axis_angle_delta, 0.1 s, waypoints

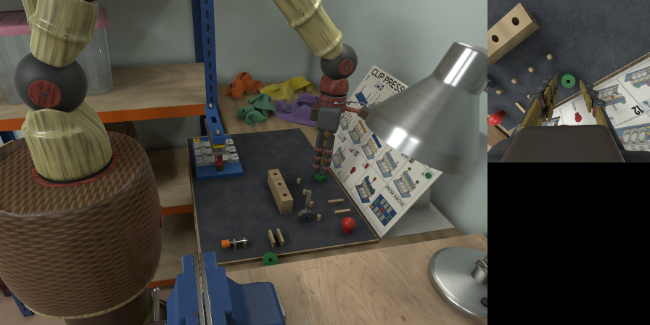R 644 39 25, -1 0 -100, 46 89 0, 45. Camera 309 -720 551, 13 83 -55, 99 -15 0

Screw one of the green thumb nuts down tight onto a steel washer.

position: 0.0 -0.1 -0.9; rotation: -0.12 -0.81 -0.58 0.7
